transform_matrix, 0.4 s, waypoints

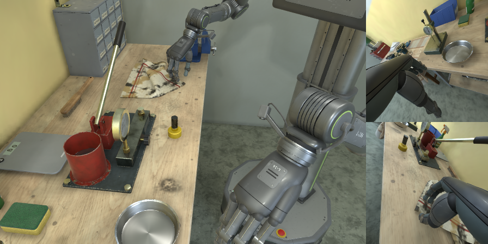R 352 -428 46, 1 0 -100, 99 10 1, 41, tips 18 27 148, 28 85 150, 7 85 150, -12 48 79, -25 47 71. L 729 265 139, 0 0 -100, -100 0 0, 114, tips 18 13 147, 25 -124 148, 5 -124 149, -15 -125 145, -33 -123 122. Camera 1015 423 619, -49 -62 -61, -78 62 0
right matrix: -0.101 0.995 0.012 0.352 0.995 0.101 -0.005 -0.428 -0.006 0.011 -1.000 0.046; gripper: 0.041; thumb: 0.018 0.027 0.148; index: 0.028 0.085 0.150; middle: 0.007 0.085 0.150; ring: -0.012 0.048 0.079; little: -0.025 0.047 0.071
left matrix: 0.001 -1.000 -0.002 0.729 -1.000 -0.001 0.002 0.265 -0.002 0.002 -1.000 0.139; gripper: 0.114; thumb: 0.018 0.013 0.147; index: 0.025 -0.124 0.148; middle: 0.005 -0.124 0.149; ring: -0.015 -0.125 0.145; little: -0.033 -0.123 0.122

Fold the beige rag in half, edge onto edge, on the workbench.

right matrix: -0.116 0.993 0.010 0.353 0.993 0.116 -0.002 -0.429 -0.003 0.010 -1.000 0.016; thumb: 0.018 0.026 0.148; index: 0.029 0.086 0.150; ring: -0.012 0.048 0.078
left matrix: 0.000 -1.000 -0.002 0.729 -1.000 0.000 0.000 0.265 0.000 0.002 -1.000 0.139
